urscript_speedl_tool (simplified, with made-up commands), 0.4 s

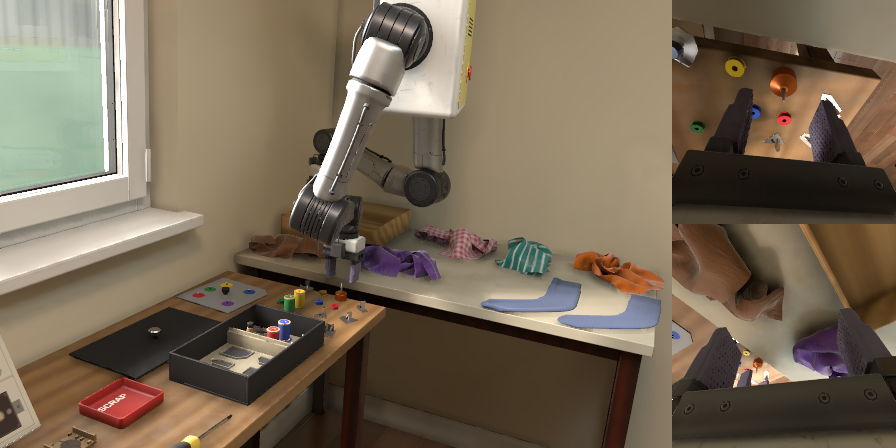R -3 440 1904, -1 100 0, 79 1 61, 94. L 50 568 1615, 0 100 -1, 90 0 -44, 56. Base. Camera 638, 2 26 97, 100 -6 0

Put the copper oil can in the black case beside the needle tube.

right: speedl(in_tool([0.000, 0.000, 0.000, 0.00, 0.00, 0.00]), a=5)
right: rq_move(0)
left: speedl(in_tool([0.001, 0.000, 0.021, 0.00, 0.00, 0.00]), a=5)
left: rq_move(103)
set_base([0.000, 0.000, 0.000])
